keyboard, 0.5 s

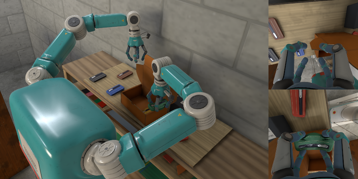R 137 713 839, 4 100 4, -94 2 33, 57, tips 0 -35 124, 37 0 123, 0 36 123, -37 0 123. L 32 632 1120, 11 98 -17, 98 -14 -15, 45, tips 0 29 123, 29 0 123, 0 -29 123, -29 0 123. Base. Camera 853, 2 60 80, 100 -3 0

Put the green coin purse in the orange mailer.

R> a62 r2 w89 q7 l1 x4
